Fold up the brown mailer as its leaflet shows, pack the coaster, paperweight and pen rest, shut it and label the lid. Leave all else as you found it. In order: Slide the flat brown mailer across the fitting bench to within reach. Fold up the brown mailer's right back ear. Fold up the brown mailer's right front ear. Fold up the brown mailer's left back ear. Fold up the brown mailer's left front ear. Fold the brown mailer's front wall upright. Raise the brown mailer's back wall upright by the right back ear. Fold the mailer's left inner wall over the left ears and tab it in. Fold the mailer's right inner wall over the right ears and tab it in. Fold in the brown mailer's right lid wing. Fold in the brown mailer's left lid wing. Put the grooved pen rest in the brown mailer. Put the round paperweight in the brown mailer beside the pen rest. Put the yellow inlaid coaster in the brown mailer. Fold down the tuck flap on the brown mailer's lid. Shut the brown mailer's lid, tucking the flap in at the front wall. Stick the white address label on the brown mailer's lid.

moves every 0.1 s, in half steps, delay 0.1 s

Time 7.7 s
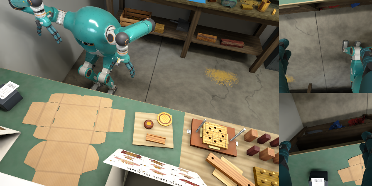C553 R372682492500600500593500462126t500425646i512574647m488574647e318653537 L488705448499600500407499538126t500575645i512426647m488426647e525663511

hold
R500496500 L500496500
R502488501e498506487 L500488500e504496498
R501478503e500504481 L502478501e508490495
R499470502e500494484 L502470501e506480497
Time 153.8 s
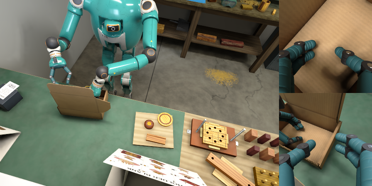C553 R404704419529556422407496463036t500473646i512526647m488526647e376717522 L440735403463586465446511584036t500526645i512475647m488472647e527681460

L506492506504488500500
L513456501501480503500t500507502m500508499
L524414495495470509500t500502500m500500499
R514502496504496505500 L545402499491462516500t500495499m500495500e553472496
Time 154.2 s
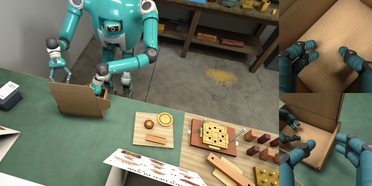C553 R404704419529556422407496463036t500473646i512526647m488526647e376717522 L442728403465585461437510577040t500534647i512475647m488480646e529680460

R538512487514492511500 L566420499486458520500t500493498
R563522472525486517500 L584446487482464522500m500495501
R576534457532482524500 L595474468482484519500
R571548447533480526500 L599492454483504518500e604502536
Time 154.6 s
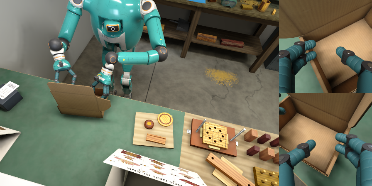C553 R414707415529568433411492454036t500473646i512526647m488526647e378713513 L458711401466574442418507556036t500528646i512475647m488475646e544677461

R550568443528480523500 L600504445484512516500e599496540
R527576451520484517500 L584506448485520514500e579494535
R513568466513488510500 L552506459489528510500e552486522
R504558477508492507500 L529500466492532509500e527478509
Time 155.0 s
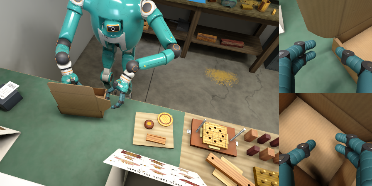C553 R424721404524584451420489441036t500473646i512526647m488526647e386702498 L477711390452563439424505565036t500527645i512474647m488474647e564677469

R501554479507492504500 L525498466492534509500
R501546487505494503500 L522498467491534507500
R501532494503498502500 L510498471493534508500
R499518497 L499494474493534508500
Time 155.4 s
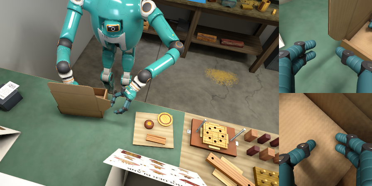C553 R425731400524587456424489436036t500473646i512526647m488526647e389700495 L482710383434556451443504582036t500527645i512474647m488474647e568673470

R500516500 L494494478493534508500e453542489
R500522500 L476488490495524509500
R500526500 L460484502498512508500
R497532501 L468484502
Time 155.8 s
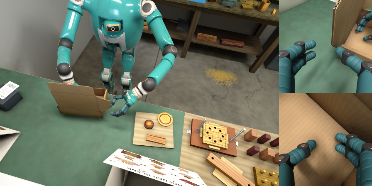C553 R425733400524586456424489436034t500474645i512526647m488526647e390700495 L477707380421549464460504592036t500527645i512474647m488474647e559679467

R497538501t500498501
Rt500497501
Rt500497502
Rt500496502
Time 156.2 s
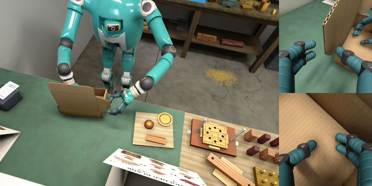C553 R425733400525586455424489436034t500475644i512526647m488527646e390700496 L475706380420548464461504592036t500527645i512474647m488474647e557679466

Rt500499501i500498499
Rt500503500i500495499m500496500
Rt500506499i500493498m500494499
L500500493
L500498493
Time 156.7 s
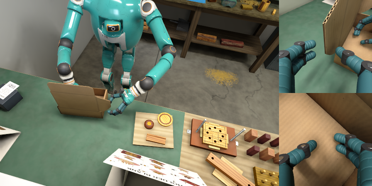C553 R425733400525586455424489436032t500475644i512522646m488527646e390701496 L475706380420548464461504592036t500527645i512474647m488474647e557679466

Rt500504500i500499500
Rt500503500i500501500m500495500 L499500495
Rt500501501i500502501m500496501 L499502495
Rt500500501i500503501m500497501
